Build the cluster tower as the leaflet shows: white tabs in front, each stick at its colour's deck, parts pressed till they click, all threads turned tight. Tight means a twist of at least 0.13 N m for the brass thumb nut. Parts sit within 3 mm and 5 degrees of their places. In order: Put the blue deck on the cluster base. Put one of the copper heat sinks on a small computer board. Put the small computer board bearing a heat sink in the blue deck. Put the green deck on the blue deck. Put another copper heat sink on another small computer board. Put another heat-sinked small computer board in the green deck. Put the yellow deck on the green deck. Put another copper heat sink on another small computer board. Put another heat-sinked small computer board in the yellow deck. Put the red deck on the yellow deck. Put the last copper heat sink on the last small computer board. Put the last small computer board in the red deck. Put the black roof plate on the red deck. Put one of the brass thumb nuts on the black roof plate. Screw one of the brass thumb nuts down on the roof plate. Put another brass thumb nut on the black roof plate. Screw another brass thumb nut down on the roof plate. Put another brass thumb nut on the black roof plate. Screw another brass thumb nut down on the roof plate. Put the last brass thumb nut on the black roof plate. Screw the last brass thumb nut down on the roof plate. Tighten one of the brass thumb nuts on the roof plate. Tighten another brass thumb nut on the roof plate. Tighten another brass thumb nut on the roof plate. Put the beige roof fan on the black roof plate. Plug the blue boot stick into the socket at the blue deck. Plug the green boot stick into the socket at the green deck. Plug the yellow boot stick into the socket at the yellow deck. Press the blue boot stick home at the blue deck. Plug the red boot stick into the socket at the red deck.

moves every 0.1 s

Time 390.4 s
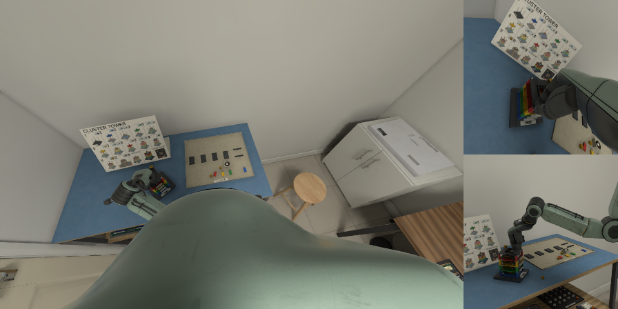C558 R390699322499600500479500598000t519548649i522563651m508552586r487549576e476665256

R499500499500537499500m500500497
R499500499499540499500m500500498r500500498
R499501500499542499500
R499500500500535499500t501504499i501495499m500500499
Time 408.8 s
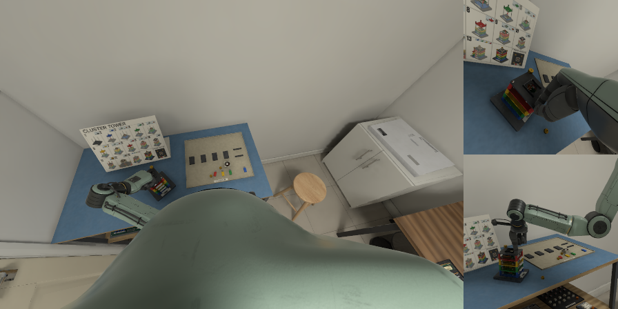C558 R390699322500600501542499591000t519547648i522563651m508553582r487550574e459659260

R500501500499470499500t500490500i498511500m500500505r500499504
R502500499500460500500t500487500i498516500m500500507r500499506
R502500499500460500500i498518500
R501500500500461500500i499510499
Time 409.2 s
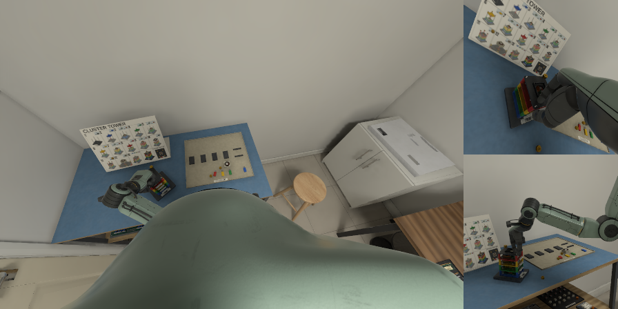C558 R389699322501600500487500599012t519535648i520579651m508553589r487548580e470663257

R499500500500463501500i500503500
R498500501500465501500i500501500
R499499501500467501500i500500501
R501500500500467501500t500501500
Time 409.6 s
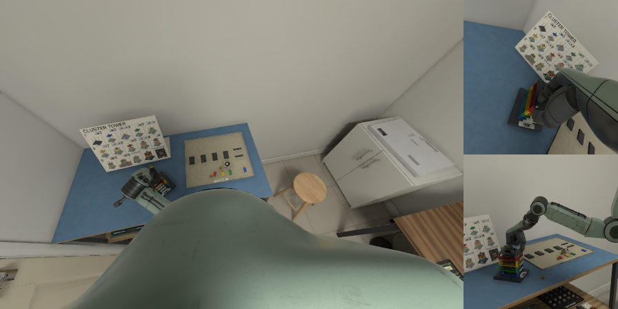C558 R390699322501600500439500579013t519534648i521579651m508553590r487548580e480666256

R501500500500467501500i500499500
R500500501500468501500
R500500501499468501500
R500500501499468500500
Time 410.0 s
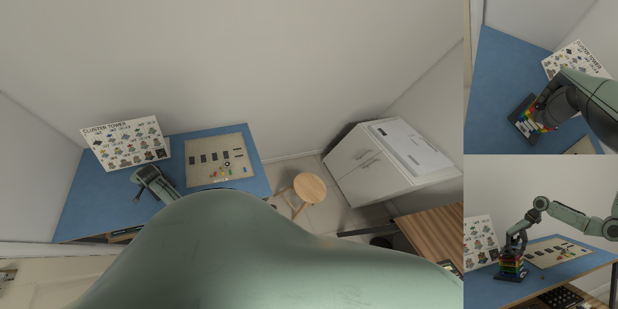C558 R390699322500600500408500540012t519535648i521578650m508553590r487548580e481665259

R500500500500467500500
R500500500500466500500
R500499501499465500500
R500499501499464500500
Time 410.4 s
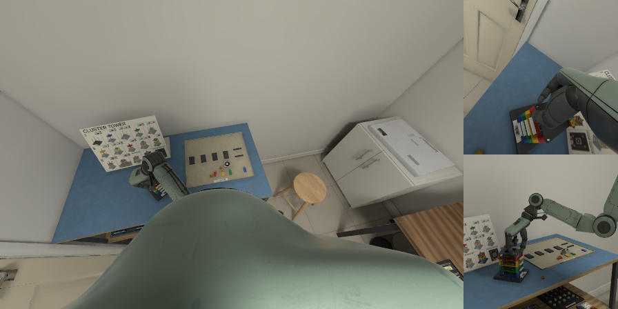C558 R390699322500600501401500489012t519535648i521578650m508553590r487548580e476663267

R500500501499461500500t500502500i500497500
R499500500499458500500t500504500i500495500
R500499501499460499500
R500499501499477499500t500503500i500495500
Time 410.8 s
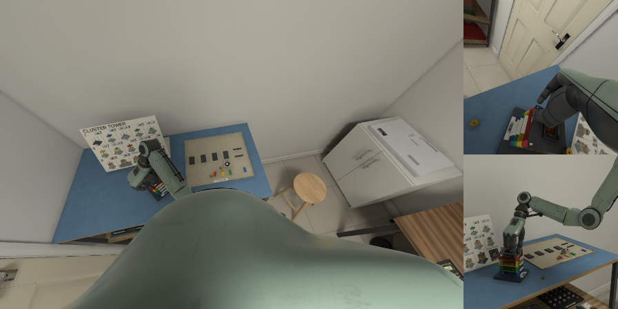C558 R390699322500600501423500436006t519538648i521574650m508553590r487548580e467656280

R500499500499498500500t500503500i501495500
R501499499500520500500t500503500i501495500
R501499499500536499500t500503500i501495500
R501500499500541500500t500503500i500495500
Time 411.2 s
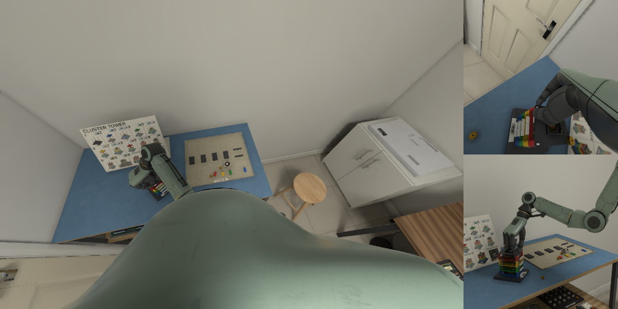C558 R390699322501600500406501466000t519542648i522567651m508553590r487548580e470659276

R500500499500540501500t500503501i500494500
R499500500500538501500t500504500
R500500500500536500500t500505500i500499499
R501500500501534500500t500506500
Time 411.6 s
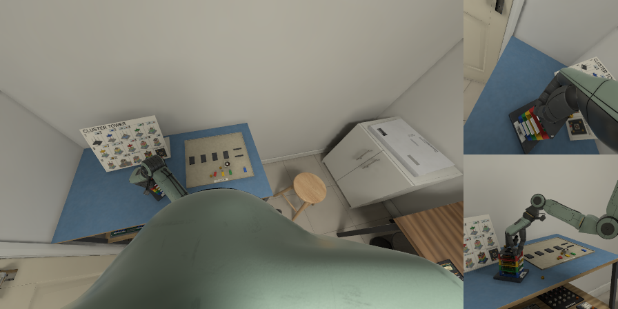C558 R390699322500600499401500515000t520546649i522564651m508553590r487548580e479664264

R501501500501533500500
R500500500501533500500t500502499i501495499m500500499r500500499
R500500500501532500500t500504498i501491498m500500497r500500497
R500500500501532500500m500500496r500500496
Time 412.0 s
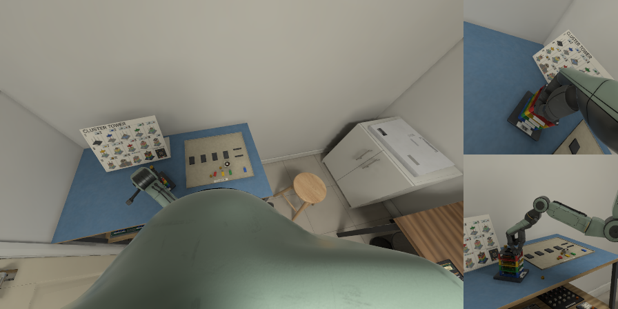C558 R390699322500600500421500561000t519549649i522564651m508553588r487548579e482666257

R500501500500532500500t500502499i501494499m500500496r500500496
R500501499500532500500m500500496
R500501499500532499500r500501498
R500501500500533499500r500501498
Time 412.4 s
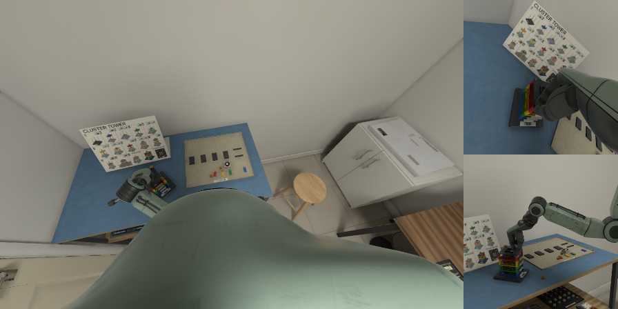C558 R389699322499600500465500594000t519547648i522563651m508553583r487549574e478665256

R500501500500535499500m500500499
R500501499500537499500
R500501499500539499500
R500501499500542499500
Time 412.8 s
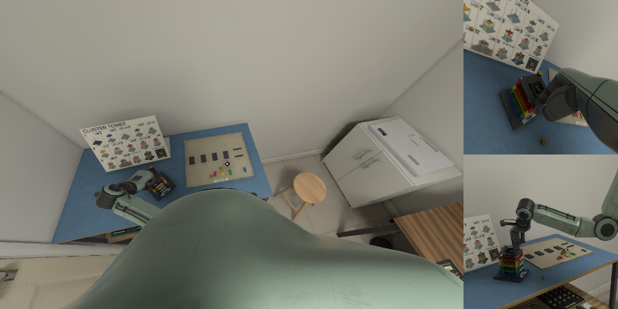C558 R390699322499600500522500598000t519547649i522563651m508553582r487549573e467662258

R500500500499540499500
R500500500499525499500
hold
R500500499
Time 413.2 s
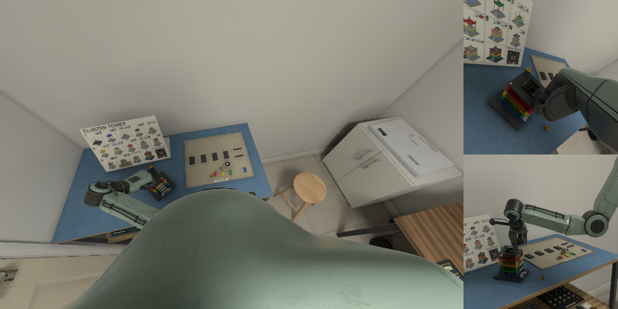C558 R390699322500600500551500586000t519549648i523561650m508553582r487549573e457658261

Rt501505499i501494498
Rt501503499i501496498
Rt500501500i500499500
Rt500497500i499503500m500500502r500500502
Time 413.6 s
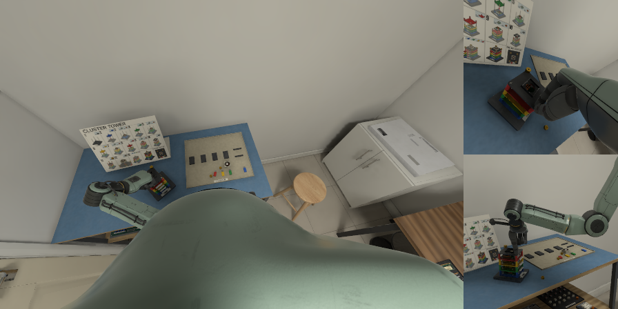C558 R390699322500600500550500586000t519550648i523562650m508553582r487549573e456658261

Rt500496500i499504500m500500503
Rt500495501i500504500
Ri500503500
Rt500496500i500504500r500499501
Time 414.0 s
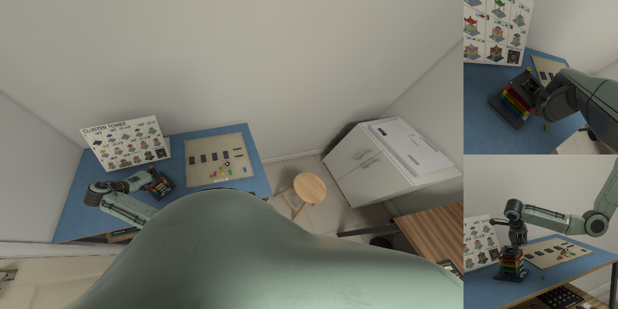C558 R390699322500600500550500587000t519545649i522566650m508553585r487549575e456658262

Rt500493500i499507500m500500502r500499503
Rt500490500i498510500m500500503r500499503
Rt500491500r500500503
Rt500496500i499505500m500500502
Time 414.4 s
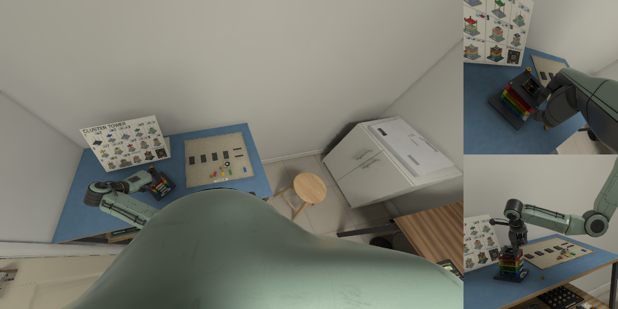C558 R390699322500600500550500586011t519535648i521576650m508553588r487548579e456658261

hold
R500500500500498500500m500500501
R500500500500483500500
R501500500500466500500
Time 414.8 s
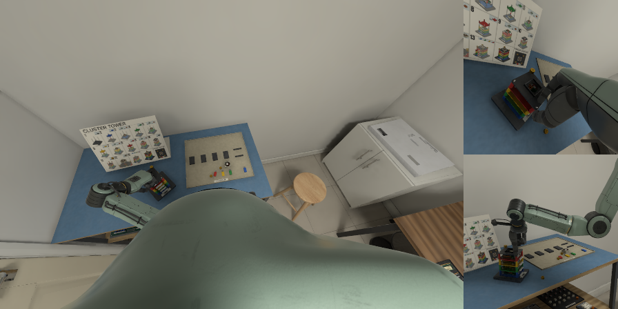C558 R390699322500600500534500594011t519535648i521577650m508553589r487548579e459659260

R502500500500459500500
R502500499500460500500
R501500500501462501500
R500500500501463501500
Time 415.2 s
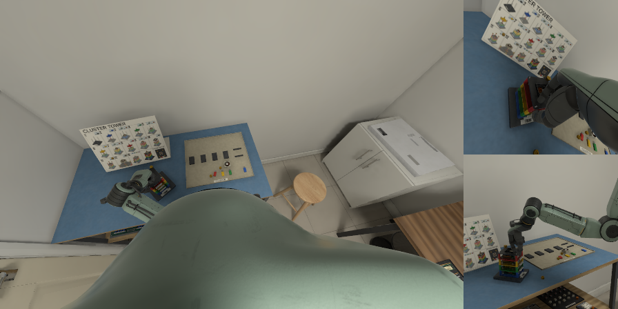C558 R390699322501600500475500597011t519535648i521577650m508553589r487548579e473664257

R500500500500465501500
R500500500500467501500
R501500500500467501500
R501500500500468501500
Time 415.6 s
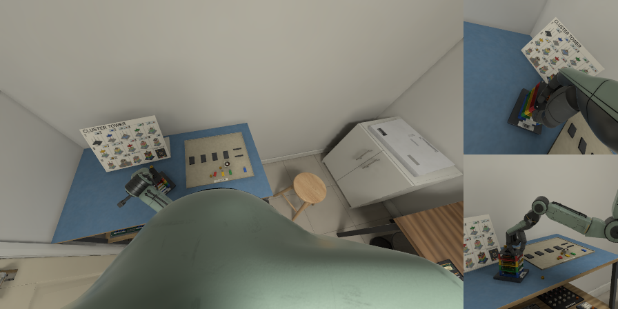C558 R390699322500600500431500572011t519535649i521577650m508553589r487548579e481666256

R500500501500468501500
R500500500500468500500
R500500500499467500500
R500500501499467500500
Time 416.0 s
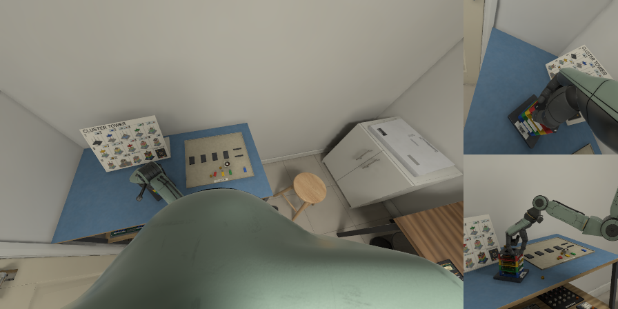C558 R390699322501600501405500531011t519535649i521577650m508553589r487548579e481665260

R500500501499467500500
R500500501499465500500
R500500500499464500500
R500500500499462500500t500502500i500498500
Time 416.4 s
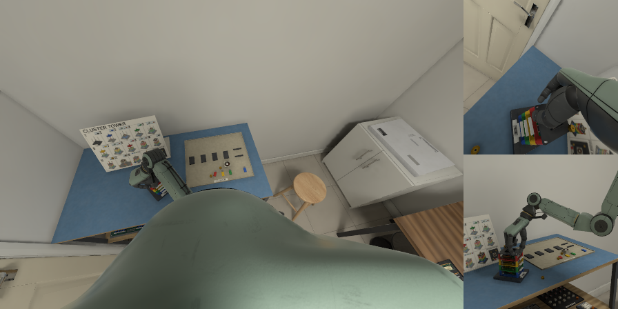C558 R390699322500600501403500477011t519535649i521577650m508553589r487548579e475662270

R500500500499459500500t500505500i500496500
R500499501499458500500
R500499501499473499500t500504500i500496500
R500499500499493499500t500504500i500496500
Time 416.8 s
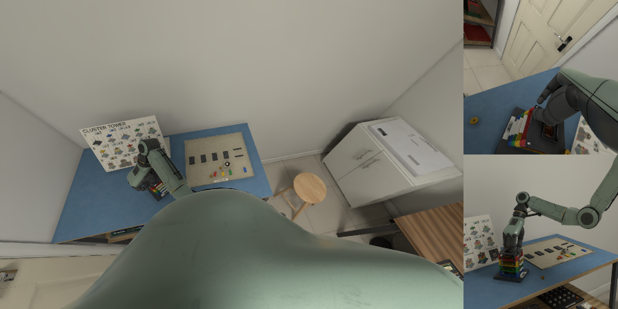C558 R390699322500600500424500435004t519540649i521572650m508553589r487548579e466655281

R501500499500515500500t500504500i500496500
R502500499500534500500t500504500i501495500
R501499499500541500500t500504500i501495500
R500499499500540500500t500504500i501495500
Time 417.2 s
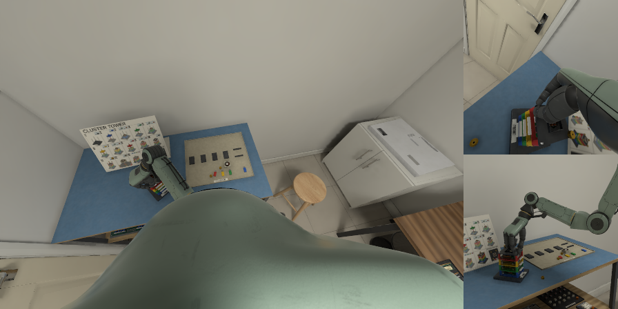C558 R389699322500600500402500478000t520545649i522567650m508553589r487548579e472660274

R500500500500539500500t500504500i500495500
R499501500500537501500t500504500i500496500
R500501500501535501500t500500499i500498499
R501500499501533500500t500504498i501495498m500500499r500500499
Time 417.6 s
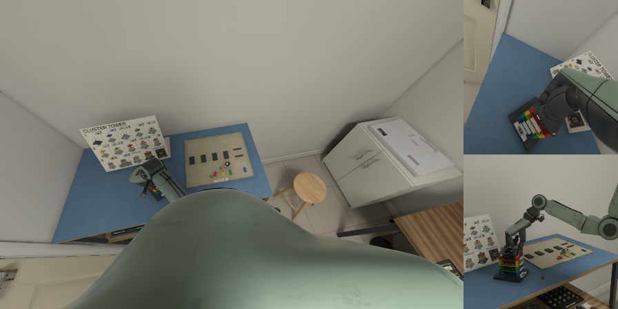C558 R390699322500600500405500532000t519547649i522563650m508553589r487548579e480665262

R501500500501533500500t501505498i501494497m500500496r500500497
R501501500501532500500t501506499i501497499r500500496
R500501500500532500500t500506499m500500496
R500501500500532500500i500499500
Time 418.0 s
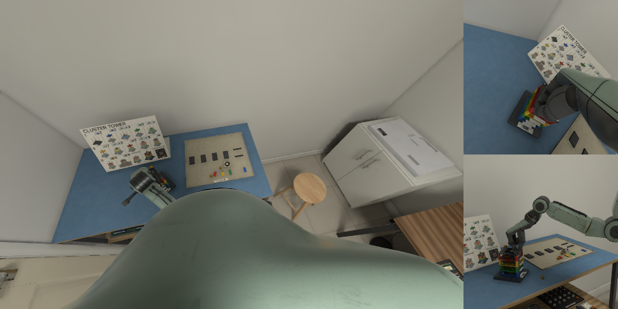C558 R390699322499600499431500573000t519546649i523560650m508553585r487549575e482666257

R500501500501532499500t500505499i500501500m500499500r500500501
R500501500500532499500m500500502
R500502500500533499500t500505499i500499500m500500502
R500502500500535499500t500504499i500501500m500500502r500500501
